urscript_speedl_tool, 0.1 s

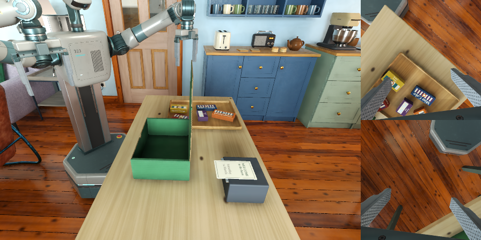R -476 260 695, 0 100 0, 68 0 73, 128. L 35 259 1107, 0 100 0, 68 0 73, 128. Base. Camera 497, 0 50 87, 100 -1 0

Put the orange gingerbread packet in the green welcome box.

speedl(in_tool([0.000, 0.000, 0.000, 0.00, 0.00, 0.00]), a=5) # right
rq_move(0) # right
speedl(in_tool([0.000, 0.000, 0.000, 0.00, 0.00, 0.00]), a=5) # left
rq_move(0) # left
set_base([0.138, -0.270, 0.31])
